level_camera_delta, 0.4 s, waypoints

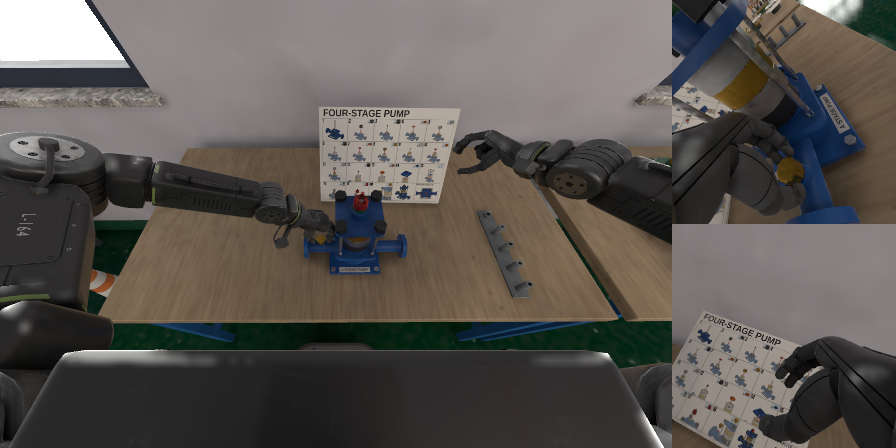R 281 347 394, -50 81 30, 0 -34 94, 38, tips 13 14 104, 20 65 105, 5 64 105, -8 34 55, -17 33 50. L -46 554 304, -1 100 -1, -97 -1 -23, 29, tips 13 -20 104, 21 -62 105, 4 -62 106, -8 -33 51, -18 -33 46. Base. Head 0 57. Camera 1439, 0 84 54, 100 0 0

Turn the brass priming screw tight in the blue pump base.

R499500500500500500501t500500500i500500500m500500500r500501500l500500500 L501498500501410498495t500498501i499504500m501507500r499500504l500500504 B500500500
